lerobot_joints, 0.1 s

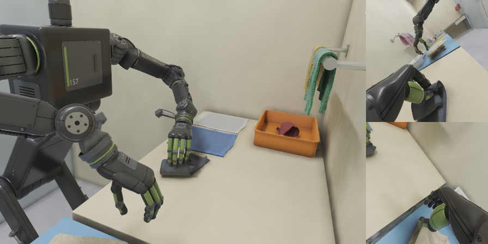R joints 100 70 -116 118 -116 39 -147, 456 -256 929, 1 0 -100, 89 45 1, 34, tips 15 22 124, 21 71 125, 4 71 126, -12 72 121, -27 73 109. L joints 48 57 -79 112 113 -21 -59, 388 65 874, 11 -45 -88, -23 85 -47, 3, tips 15 -35 125, 20 -53 126, 4 -52 127, -12 -48 122, -27 -49 109. Torso joints 441. Base. Camera 712 -644 1293, -36 87 -34, 92 40 5
{"right_j1.pos": 99.5, "right_j2.pos": 70.0, "right_j3.pos": -116.5, "right_j4.pos": 118.1, "right_j5.pos": -116.1, "right_j6.pos": 39.4, "right_j7.pos": -146.5, "right_grip.pos": 36, "right_thumb_x.pos": 15.1, "right_thumb_y.pos": 21.9, "right_thumb_z.pos": 124.3, "right_index_x.pos": 20.9, "right_index_y.pos": 71.2, "right_index_z.pos": 125.2, "right_middle_x.pos": 3.9, "right_middle_y.pos": 71.3, "right_middle_z.pos": 125.6, "right_ring_x.pos": -12.4, "right_ring_y.pos": 71.8, "right_ring_z.pos": 121.4, "right_little_x.pos": -27.2, "right_little_y.pos": 73.3, "right_little_z.pos": 108.7, "left_j1.pos": 48.4, "left_j2.pos": 56.6, "left_j3.pos": -78.8, "left_j4.pos": 112.0, "left_j5.pos": 113.2, "left_j6.pos": -21.0, "left_j7.pos": -59.2, "left_grip.pos": 3, "left_thumb_x.pos": 14.7, "left_thumb_y.pos": -34.6, "left_thumb_z.pos": 125.0, "left_index_x.pos": 20.2, "left_index_y.pos": -53.2, "left_index_z.pos": 126.2, "left_middle_x.pos": 4.3, "left_middle_y.pos": -51.7, "left_middle_z.pos": 126.9, "left_ring_x.pos": -12.5, "left_ring_y.pos": -47.9, "left_ring_z.pos": 122.0, "left_little_x.pos": -27.4, "left_little_y.pos": -48.8, "left_little_z.pos": 109.3, "t1.pos": 441.4, "forward.pos": 0.0, "left.pos": 0.0, "turn_left.pos": 0.0}

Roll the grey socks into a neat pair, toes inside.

{"right_j1.pos": 99.5, "right_j2.pos": 70.0, "right_j3.pos": -116.5, "right_j4.pos": 118.0, "right_j5.pos": -116.1, "right_j6.pos": 39.4, "right_j7.pos": -146.5, "right_grip.pos": 36, "right_thumb_x.pos": 14.9, "right_thumb_y.pos": 22.0, "right_thumb_z.pos": 124.3, "right_index_x.pos": 20.9, "right_index_y.pos": 70.8, "right_index_z.pos": 125.6, "right_middle_x.pos": 3.9, "right_middle_y.pos": 71.4, "right_middle_z.pos": 125.7, "right_ring_x.pos": -12.4, "right_ring_y.pos": 72.3, "right_ring_z.pos": 121.4, "right_little_x.pos": -27.1, "right_little_y.pos": 73.5, "right_little_z.pos": 108.7, "left_j1.pos": 39.0, "left_j2.pos": 56.3, "left_j3.pos": -66.0, "left_j4.pos": 107.2, "left_j5.pos": 129.3, "left_j6.pos": -32.1, "left_j7.pos": -78.9, "left_grip.pos": 0, "left_thumb_x.pos": 16.7, "left_thumb_y.pos": -55.0, "left_thumb_z.pos": 118.1, "left_index_x.pos": 19.8, "left_index_y.pos": -40.9, "left_index_z.pos": 121.3, "left_middle_x.pos": 4.8, "left_middle_y.pos": -44.1, "left_middle_z.pos": 122.5, "left_ring_x.pos": -13.0, "left_ring_y.pos": -46.6, "left_ring_z.pos": 121.7, "left_little_x.pos": -27.8, "left_little_y.pos": -49.3, "left_little_z.pos": 109.1, "t1.pos": 441.4, "forward.pos": 0.0, "left.pos": 0.1, "turn_left.pos": 0.0}
